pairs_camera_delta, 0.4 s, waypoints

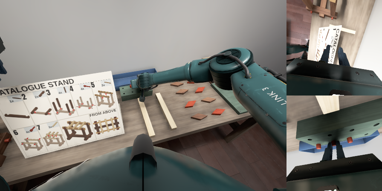R -27 -71 719, -18 -4 98, -97 20 -17, 13. L -445 -67 360, -25 69 67, -25 -72 65, 26. Base. Head 0 48. Camera 1350, 0 -67 -74

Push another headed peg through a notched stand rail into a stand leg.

R: position x=+0 y=-7 z=-7 rotation rx=-0.5 ry=+0.0 rz=+0.2 grip=-13 | L: position x=+15 y=-14 z=+6 rotation rx=-0.1 ry=+0.5 rz=-0.2 | base forward=+0 left=+0 turn_left=+0.0 | head pan=-0.1 tilt=-0.1
